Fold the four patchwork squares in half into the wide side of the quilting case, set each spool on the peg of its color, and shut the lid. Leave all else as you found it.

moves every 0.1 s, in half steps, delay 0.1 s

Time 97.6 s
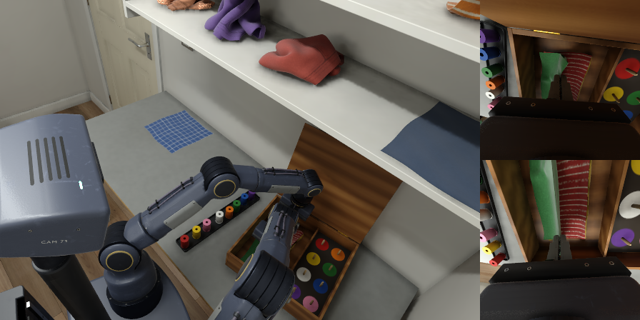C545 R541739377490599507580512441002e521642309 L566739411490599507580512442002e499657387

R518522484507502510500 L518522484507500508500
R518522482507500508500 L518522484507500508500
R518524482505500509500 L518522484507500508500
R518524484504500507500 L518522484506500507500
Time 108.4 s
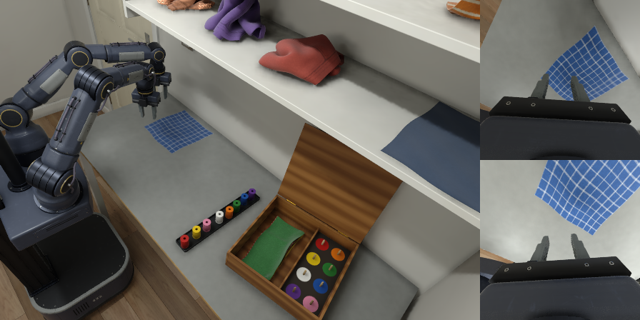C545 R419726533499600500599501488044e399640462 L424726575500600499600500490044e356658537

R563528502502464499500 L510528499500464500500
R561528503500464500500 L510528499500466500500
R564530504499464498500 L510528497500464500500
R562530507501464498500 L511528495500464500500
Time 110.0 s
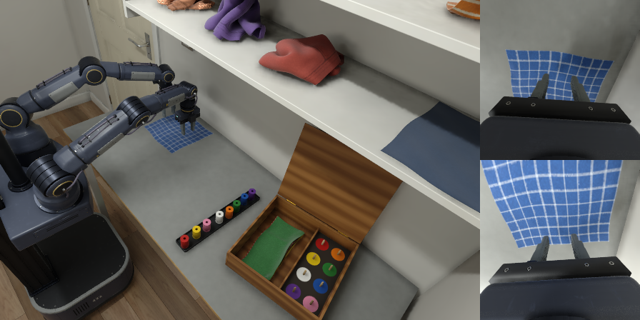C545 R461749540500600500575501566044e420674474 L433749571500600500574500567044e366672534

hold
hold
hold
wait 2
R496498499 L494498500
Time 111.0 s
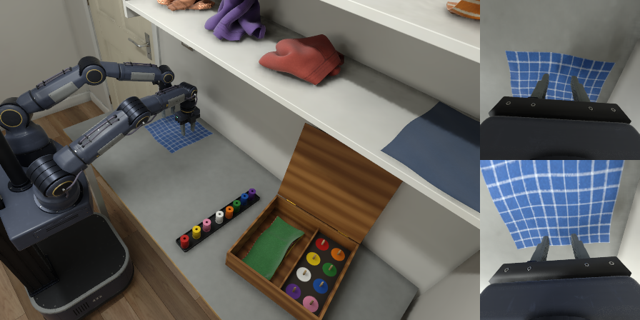C545 R461750540499600499575501566044e420675475 L432750571500600500574500568044e365672535

R498518499 L498520499
R497528497 L498530499
R497532497 L499532498
R499530496 L499530498
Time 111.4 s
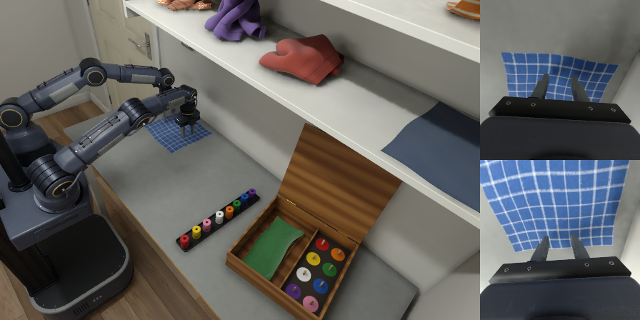C545 R461754540499600499575501566044e421676475 L432754571500600500574501568044e366674535

R498524499 L499524498
R498512499 L498512499
hold
hold
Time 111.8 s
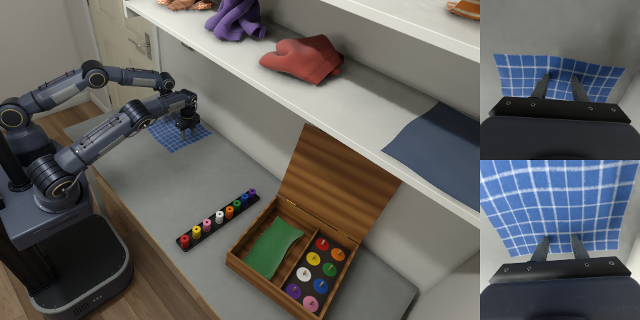C545 R461758540499600499575501566044e421678475 L433759571500600500574501568044e367676535

L498498499
R498500499 L498502499
R498504499 L498504499
R498506499 L498506499
R499506498 L498506499
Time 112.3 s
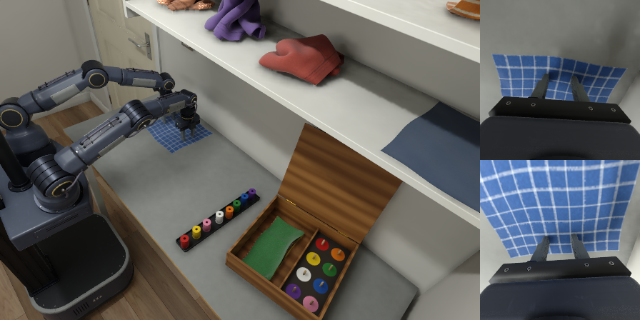C545 R460759540499600499575501566044e421679475 L433759571500600500574500568044e367676535

R499506498 L498506499
hold
R499508498
hold
hold
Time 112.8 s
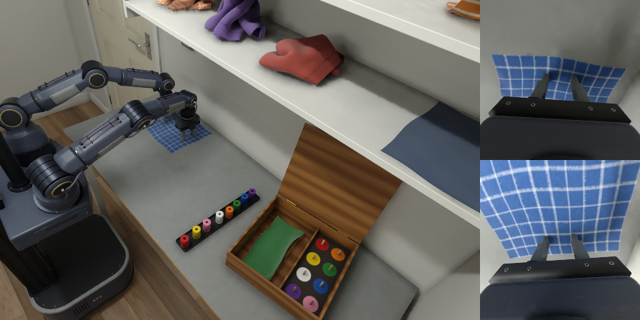C545 R461759540500600500575500566044e421679475 L433759571500600500574500568044e367677535

R499506498500500500500 L498506499500500500500
hold
hold
R499504498
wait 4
R499504498502500499497 L498506499500500500497
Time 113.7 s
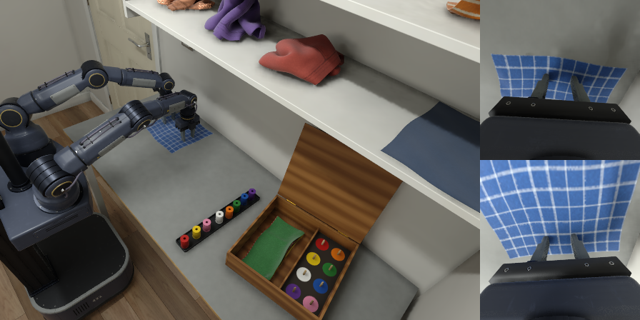C545 R461759540500600500575500566044e421679475 L433759571500600500574500568044e367677535

hold
R499506498500500500500
R499506498500500500508
L498504499500500500497
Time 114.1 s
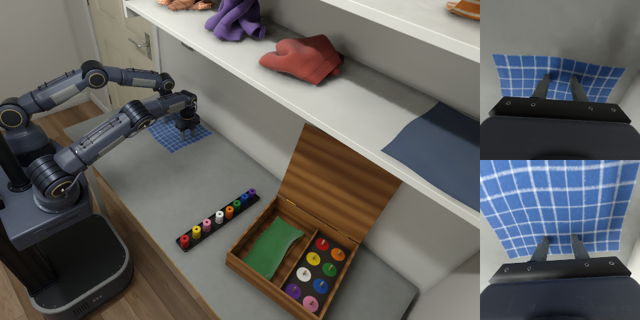C545 R461759540500600500575500566041e421679475 L433759571500600500574500568041e367677535

R498504499500500500497
L498506499500500500497
hold
R499504498500500500508 L498506499500500500497
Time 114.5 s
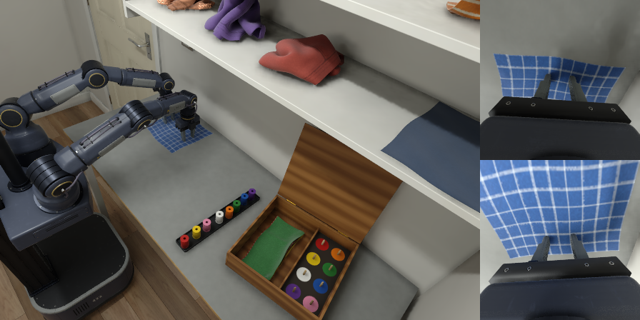C545 R461759540500600500575500566042e421679475 L433759571500600500574500568036e367676535

R499506498500500500497 L498504499
L498504499500500500497
L498506499
R497504497500500500508 L498506499500500500497
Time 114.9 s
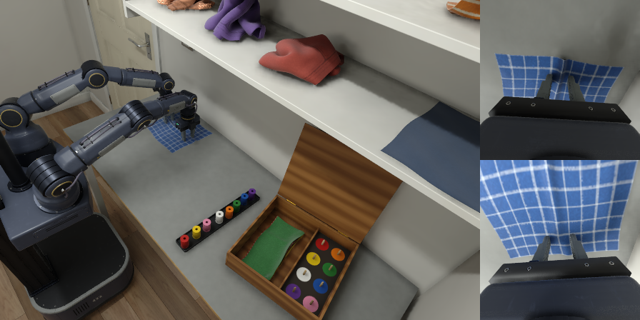C545 R461759540500600500575500566039e421679475 L433759571500600500574500568031e367676535

R497506497500500500497
L498506499500500500497
hold
R499506498500500500497 L498504499500500500497
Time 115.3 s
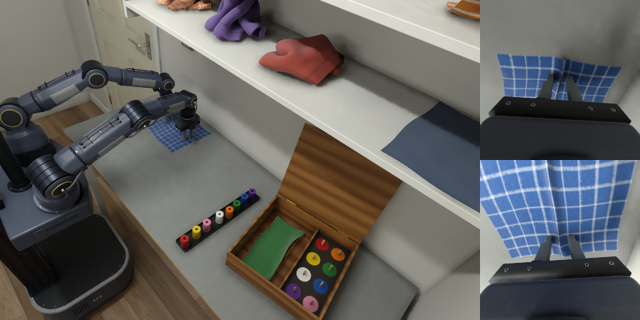C545 R461759540500600500575500566033e421679475 L433759571500600500574500568026e367676535

hold
R499504498500500500497 L498506499500500500497
hold
R498506499500500500497 L498506499500500500497
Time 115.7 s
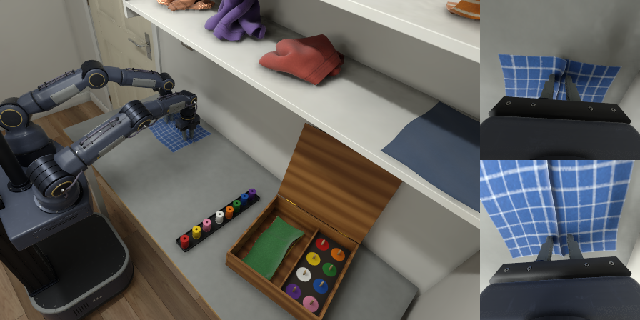C545 R461759540500600500575500566028e421679475 L433759571500600500574500568021e367676535

hold
R498506499500500500497 L498504499500500500497
hold
R498506499500500500497 L498506499500500500497
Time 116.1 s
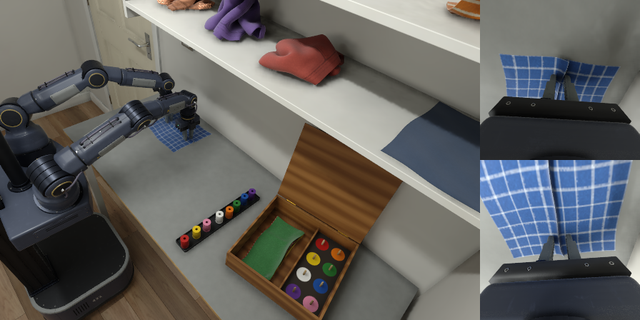C545 R461759540500600500575500566023e421679475 L433759571500600500574500568015e367676535

hold
R497504497500500500497 L498506499500500500497
hold
R499506498500500500497 L498504499500500500497
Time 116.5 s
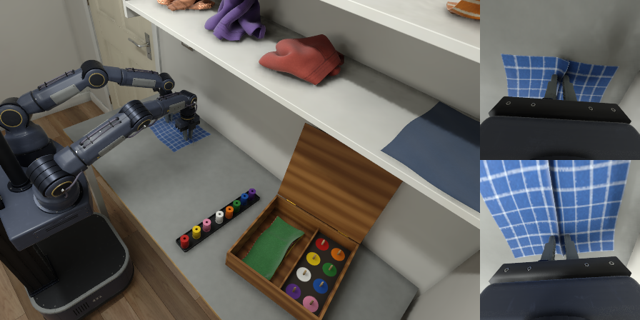C545 R461759540500600500575500566018e421679475 L433759571500600500574500568011e367676535

hold
R499506498500500500497 L498506501500500500497
hold
R498506499500500500497
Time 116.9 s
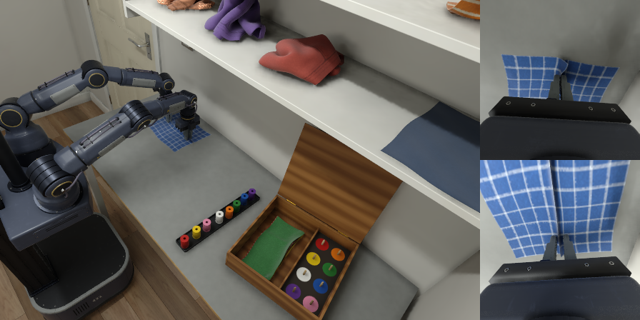C545 R461759540500600500575500566013e421679475 L433759571500600500574500568002e367676535

hold
R498506499500498500497 L498504499
hold
R497504497500500500497 L498506499
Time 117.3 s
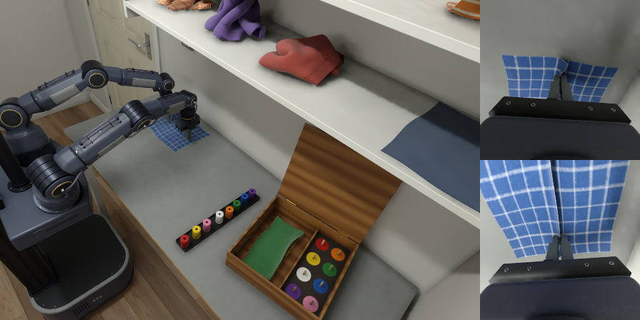C545 R461759540500600500575500566005e421679475 L433759571500600500574500568002e367676535

hold
R499506498
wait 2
R499504498500500500508
hold
R499506498
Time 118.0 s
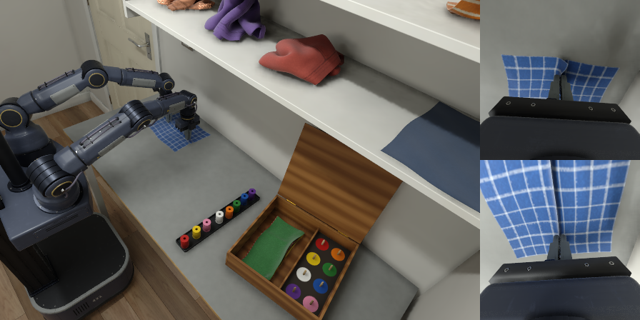C545 R461759540500600501575500566002e421679475 L433759571500600500574500568002e367676535

L498504499
hold
L498506499
hold
R499504498
hold
hold
R499504498500500500504 L498506499500500500497
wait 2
L498506499500500500504
hold
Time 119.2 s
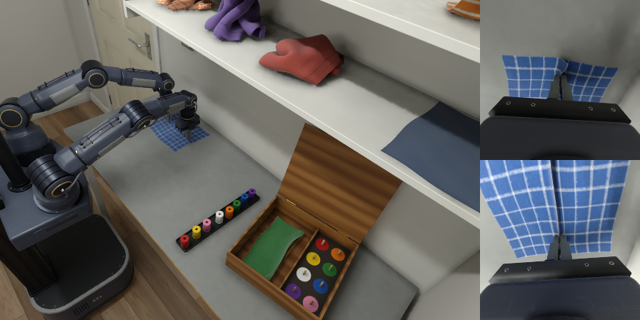C545 R461759540500600501575500566002e421679475 L433759571501600500574500568002e367676535

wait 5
L498504499
R499502498
R499498498 L498500499
R499494498 L498496499
R498490499 L498490499
R497484497 L498484499
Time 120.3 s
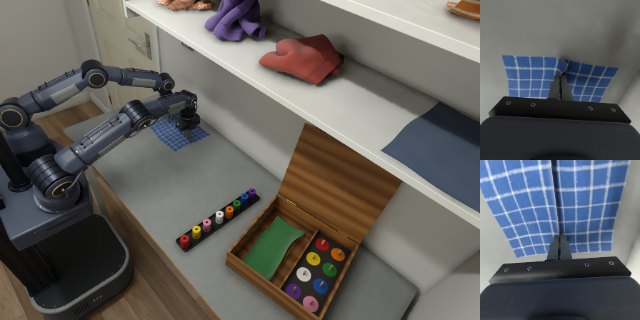C545 R461759540500600500575500566002e421678475 L433759571500600500574500568002e367676535

R497480497 L498480499
R498478499 L498478499
R498476499 L498476501
R498474499 L498474501
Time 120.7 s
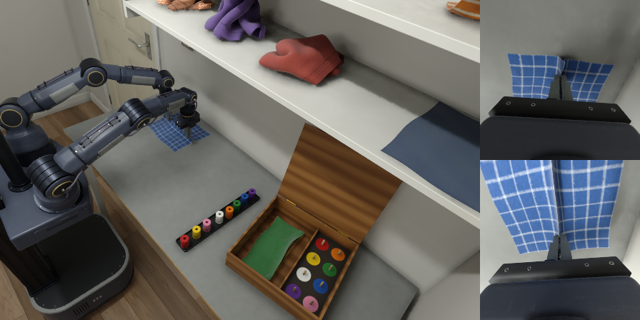C545 R461755540500600501575500566002e421676474 L433755571500600500574500568002e366674535

R498470499 L498472499
R499468498 L498468499
R499466498 L498468499
R498468499 L498468499
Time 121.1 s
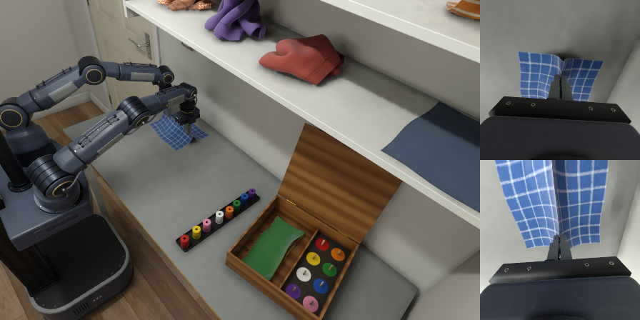C545 R461749540500600501575500566002e420674474 L433749572501600500574499568002e365672534

R498466499 L498466499
R498466499 L498464499
R499466498 L498466499
R498466499 L498468499
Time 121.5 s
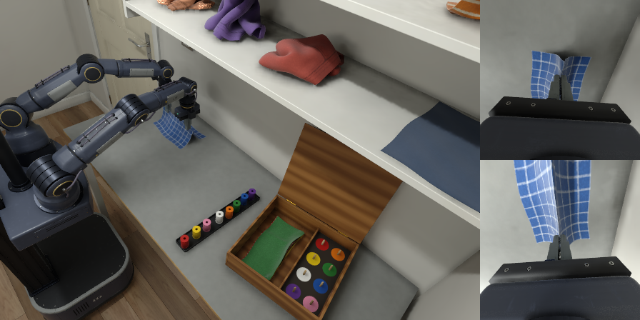C545 R461743540500600501575500566002e419672473 L433742572501600500574499568002e365669534

R498466499 L498466499
R498466499 L498466499
R497468497 L496466499500502500500
R493468496500502500500 L496466499
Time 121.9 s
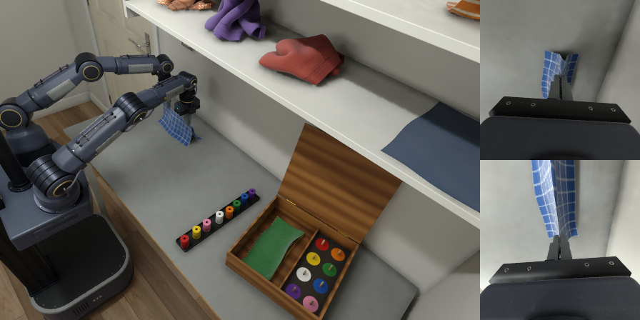C545 R461736540500600501575500566002e418670473 L433736572500600500574500568002e364668534

R489466497500504500500 L494466502500504500500
R484464496500506500500 L490466503500506500500
R480466495500508500500 L489468505500508500500
R476466497500510500500 L487466506500510500500
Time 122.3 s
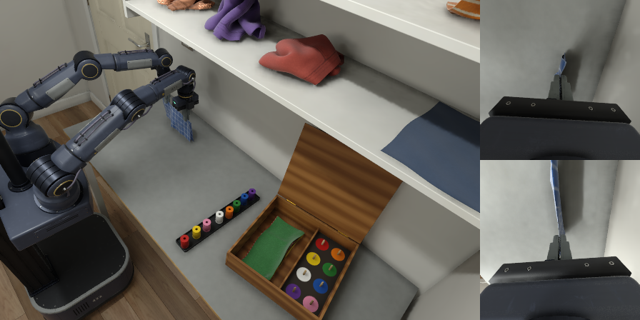C545 R458729539500600501577500564002e417666472 L432729572501600500576500565002e363666534

R472468496500514500500 L485466506500512500500
R467466495500516500500 L481466508500514500500
R461466495500516500500 L480466510500518500500
R457466496498518501500 L480466510500518500500
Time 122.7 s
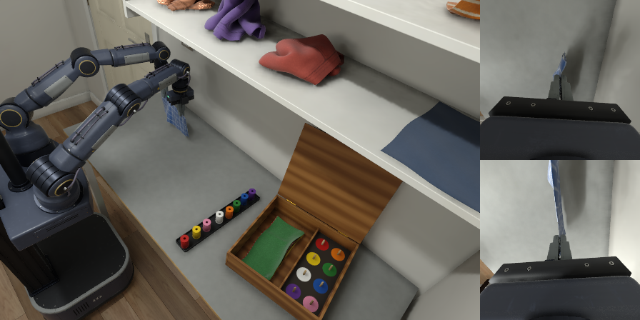C545 R453722539500600501583500556002e414660470 L429722574500600500582500558002e361663534

R455466495498520501500 L480468510500520500500
R453466495500520500500 L480468510500520500500
R453466495500520500500 L478466511500520500500
R451468498500520500500 L478466509500520500500
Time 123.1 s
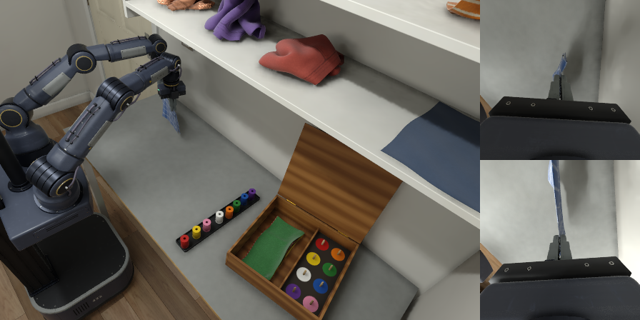C545 R443715538500600501590500544002e410652467 L425715576500600499589500545002e358660536

R451468498500520500500 L478468509502522499500
R451470498500522500500 L479472508501522502500
R451470498500522500500 L479472508500522500500
R452476500500520500500 L479476508500520500500
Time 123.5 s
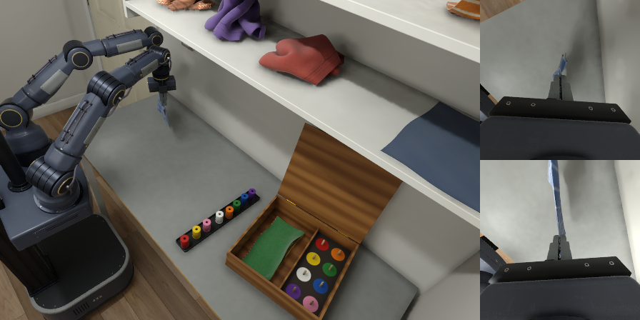C545 R434709538500600501596499529002e405646465 L421709579500600500595500531002e355657536

R450478500498520501500 L479476506500520500500
R450480500498522501500 L481480506500520500500
R452484500500522500500 L481484506500520500500
R450486500500520500500 L480488504502522499500
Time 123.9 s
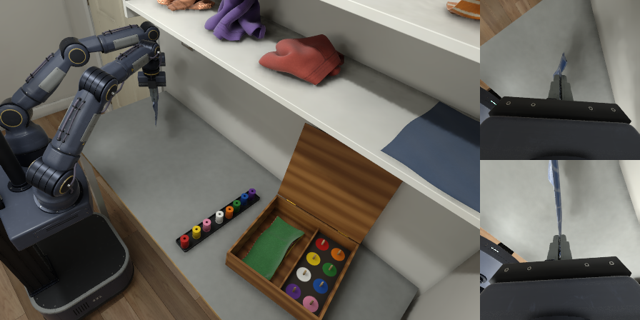C545 R424705538500600500599500515002e400642464 L417705580500600499599500517002e352655537

R450490500500520500500 L480488504502522499500
R451492502500520500500 L480492504500522500500
R449494505501522502500 L480494504500520500500
R449496505501522502500 L480498504500520500500
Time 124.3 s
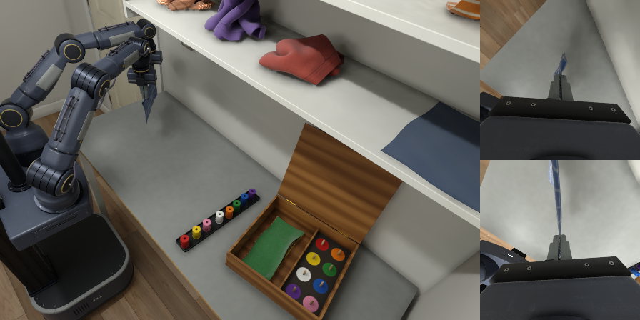C545 R414703539500600500600500500002e395639463 L414703582500600500600500501002e349651538

R451498504500520500500 L482498501500520500500
R451498504500520500500 L482498501500520500500
R451500504500520500500 L482498501500520500500
R452498506500520500500 L481498499500522500500
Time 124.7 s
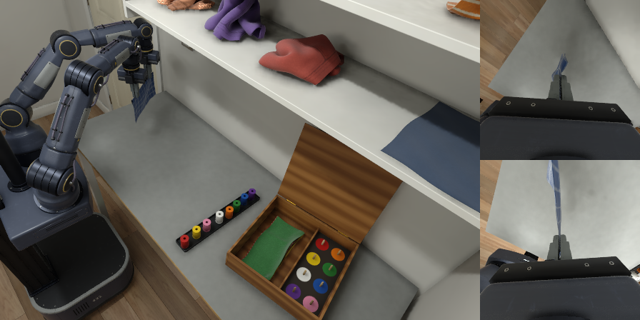C545 R404703540500600500599500485002e390637463 L410703582500600500599500487002e345648538

R454498505500520500500 L481500499500522500500
R456498505500520500500 L481498499502518499500
R460500506500518500500 L485498498500516500500
R464500504500514500500 L487496498500514500500
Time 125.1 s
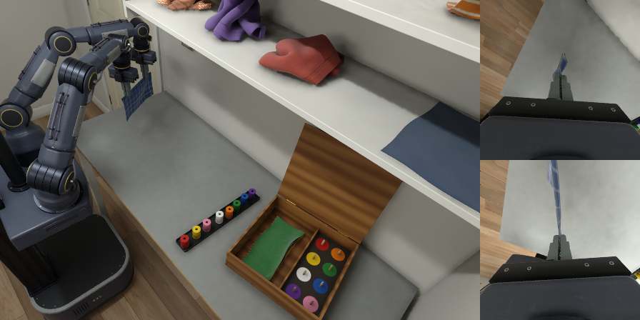C545 R394703542500600500596500471002e386636464 L406703583500600500596500473002e342645538

R470498505500512500500 L489498497500514500500
R476498503500510500500 L491498497502512499500
R480498502500510500500 L491498497500508500500
R484500501500508500500 L493498498500506500500
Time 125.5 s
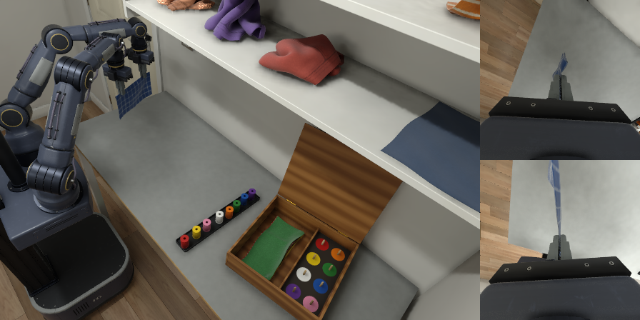C545 R388703543500600500593499462002e382635465 L404703583500600500593500464002e339644538

R489498499 L495500497
R493498498500502500500 L497500497500504500500
hold
hold
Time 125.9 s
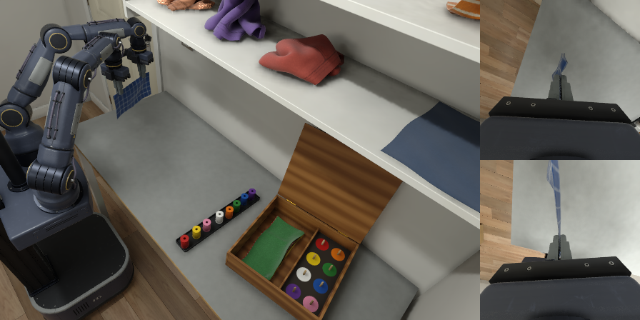C545 R386703544501600500591499460002e381635466 L403703582500600499592499461002e338643538

R499500498
hold
hold
hold
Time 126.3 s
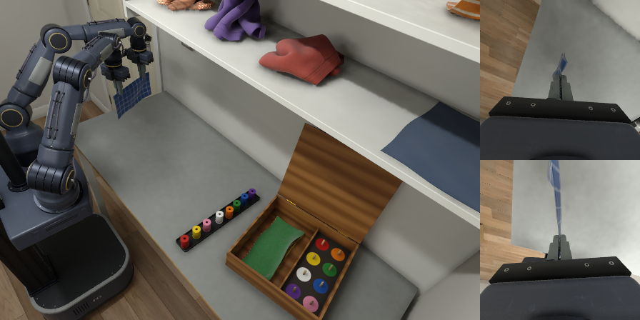C545 R386703544501600500591499460002e381635466 L403703582500600499592499461002e338643538

hold
R501498496 L501498498
hold
hold
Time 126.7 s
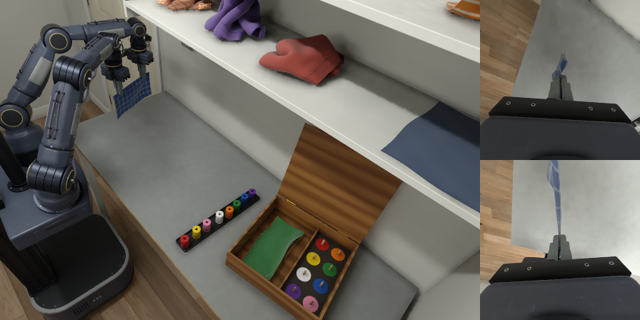C545 R386703544501600500591499460002e381635466 L404703582500600499592499461002e338643538

hold
hold
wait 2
B500497500
B501492499
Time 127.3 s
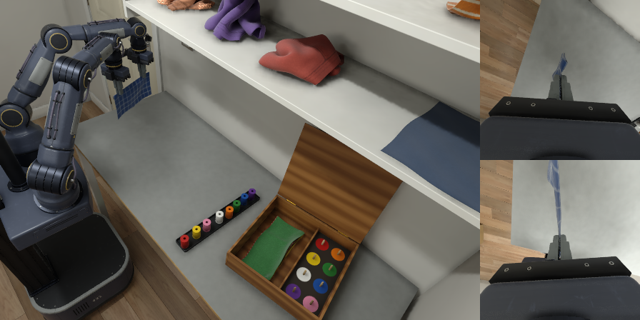C545 R387703544501600500591499460002e381635466 L404703582500600499592499461002e339643538

B502485497
B503479496
L501498496 B504473495
B504467494
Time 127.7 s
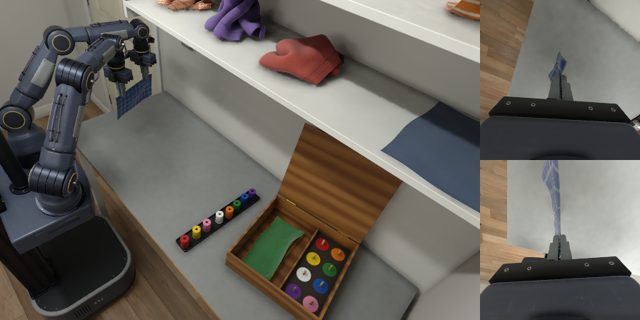C545 R391703540501600500591499459002e386635462 L409703578500600499592499460002e343643535

B505461493
B505455493
B506450492
B507445490
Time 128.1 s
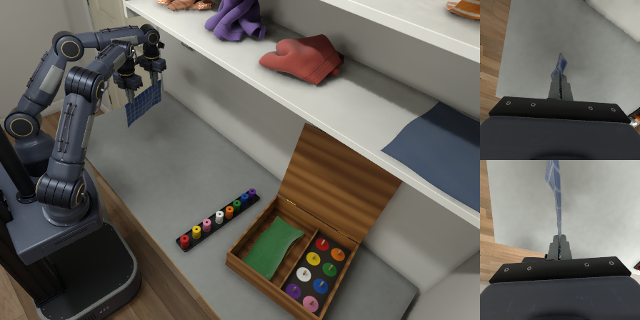C545 R404703528501600500590499457002e397635450 L422703566500600499591499459002e356643523

B507442489
B507438489
B508435489
B509431488
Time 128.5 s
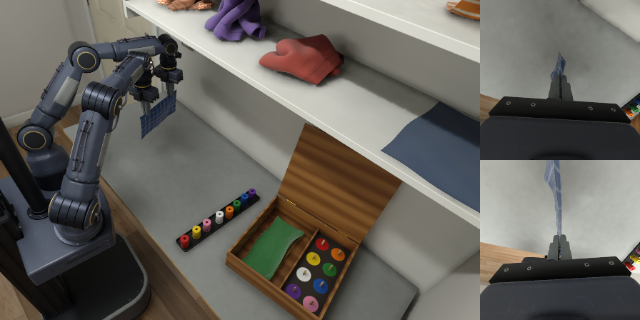C545 R425703508500600500589499455002e415635431 L444703546500600499590499456002e376643506

B509429488
B509426487
B509425487
B509423486
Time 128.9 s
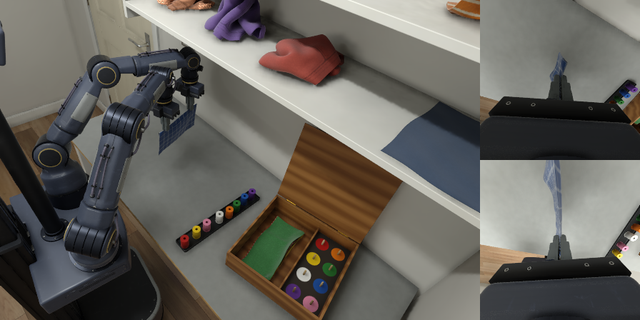C545 R448703484500600500587499451002e436635407 L469703522500600499588499453002e400643484

B509423486
B509422486
B509424487
B509425487
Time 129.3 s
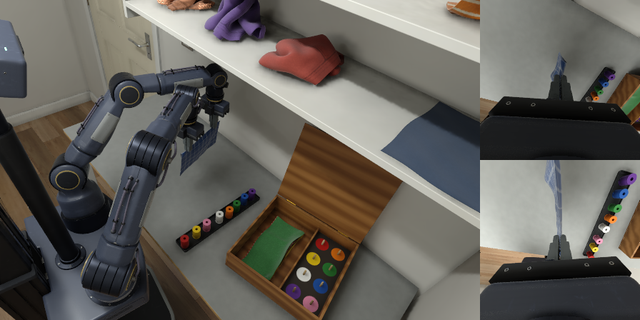C545 R473703457500600500585499448002e458635381 L495703493500600499586499449002e425643458

B509428487
B509429488
B508433489
B508435489
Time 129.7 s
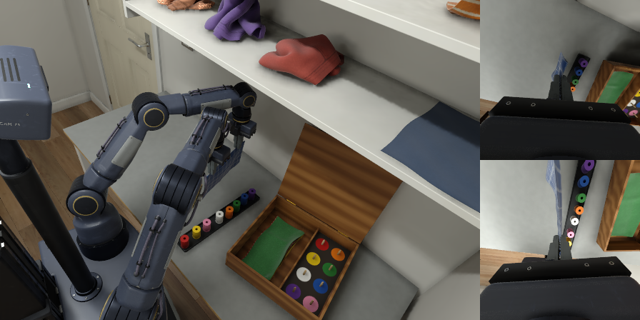C545 R496703430500600500583500445002e477635355 L519703466500600499584500446002e447643433

B507440489
B507444490
B506449491
B506452492
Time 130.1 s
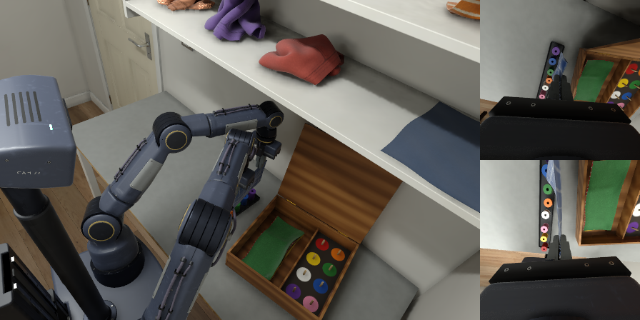C545 R514703407500600500582500442002e493635332 L538703442500600499583500444002e466643412

B505459493
B505464494
B504470494
B503475495
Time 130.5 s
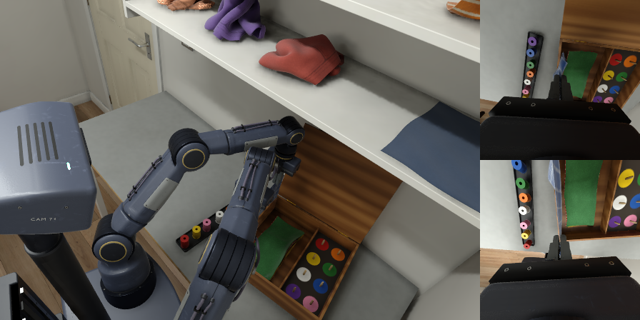C545 R526703391500600500580500441002e504635316 L551703425500600499581500442002e478643396

B502482497
B502488498
hold
hold
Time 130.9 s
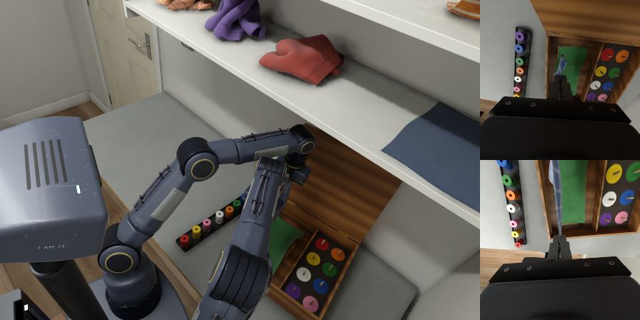C545 R532703383500600500580500440002e509635309 L557703417500600499581500441002e484643389

hold
hold
hold
hold
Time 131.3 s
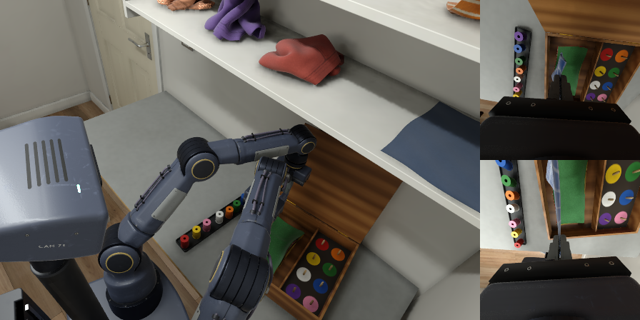C545 R532703383500600500580499440002e509635308 L557703417500600499581499441002e484643389

hold
hold
hold
hold
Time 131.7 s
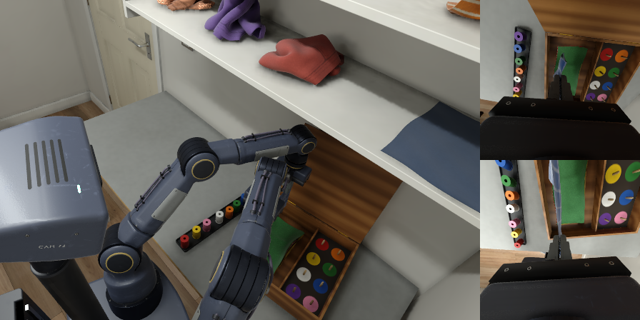C545 R532703383500600500580499440002e509635308 L558703417500600499581499441002e484643389

hold
hold
hold
hold
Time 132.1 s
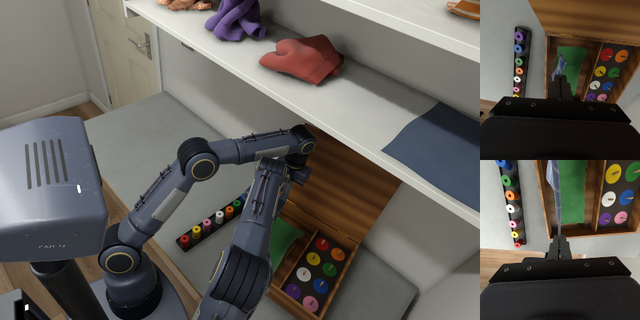C545 R532703383500600500580499440002e509635309 L558703417500600499581499441002e484643389

hold
hold
R498500499 L498500499
R496504501 L496504501
